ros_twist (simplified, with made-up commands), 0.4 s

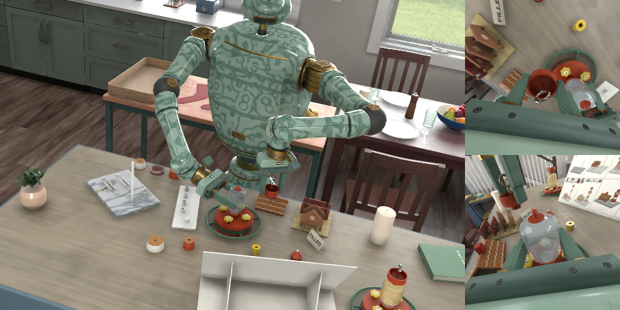R 522 198 910, 2 97 -23, 100 -1 3, 53. L 476 287 966, 1 1 -100, 72 -69 0, 48. Base. Camera 1774 769 1855, -78 -38 -50, -49 87 11

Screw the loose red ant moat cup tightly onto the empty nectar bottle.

right_twist: {linear: {x: 0.000, y: 0.000, z: 0.000}, angular: {x: 0.00, y: 0.00, z: 0.00}}
right_gripper: {position: 0.047}
left_twist: {linear: {x: 0.061, y: -0.105, z: 0.096}, angular: {x: -0.03, y: -0.01, z: 1.99}}
left_gripper: {position: 0.041}
cmd_vel: {linear: {x: 0.000, y: 0.000}, angular: {z: 0.000}}
